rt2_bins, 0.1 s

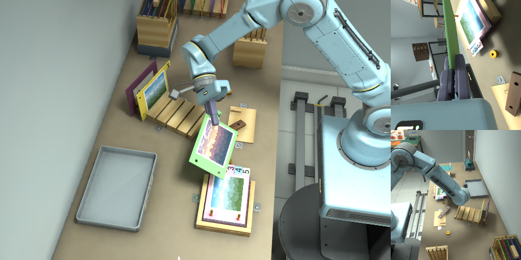R 508 113 944, -34 85 -41, 48 -21 -85, 2. Camera 474 866 1859, 7 -62 -78, -99 -14 3

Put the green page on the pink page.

0 123 137 124 130 143 130 255
